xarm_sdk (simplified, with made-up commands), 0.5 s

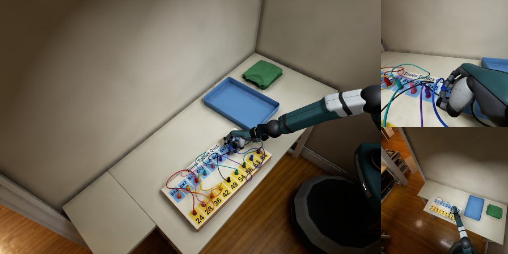R 742 0 96, 45 47 -76, 72 -69 0, 2, tips 18 35 107, 19 58 108, 6 46 62. Base. Camera 760 633 1098, 14 -59 -79, -99 -13 -8
arm.set_servo_cartesian([741.6, 0.5, 95.7, 179.9, -40.2, 46.5])
arm.set_gripper_position(18)
arm.move_thumb(17.7, 34.7, 106.8)
arm.move_index(18.8, 57.9, 108.3)
arm.move_middle(6.5, 45.6, 62.4)
base.move(0.0, 0.0, 0.0)

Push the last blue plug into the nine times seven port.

arm.set_servo_cartesian([753.9, -9.9, 112.4, 177.8, -43.2, 46.1])
arm.set_gripper_position(0)
arm.move_thumb(18.5, 43.8, 101.8)
arm.move_index(20.2, 49.0, 103.2)
arm.move_middle(6.5, 45.5, 62.6)
base.move(-0.1, 0.0, 0.0)
